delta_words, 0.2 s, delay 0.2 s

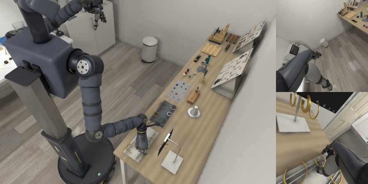R 69 1124 503, 1 100 -1, 5 -1 -100, 28, tips 15 17 124, 15 76 125, 6 43 69, -10 40 61, -21 40 55. L -248 623 1187, 0 100 0, -43 0 -90, 96, tips 15 12 123, 21 -106 124, 4 -106 125, -13 -107 122, -28 -104 102. Base. Camera 1945, 2 74 67, 100 -3 0

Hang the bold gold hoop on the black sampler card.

R left 1 up 11 close 15t500507499i501493499m500500496r500500497l500500498 L right 0 B500500500
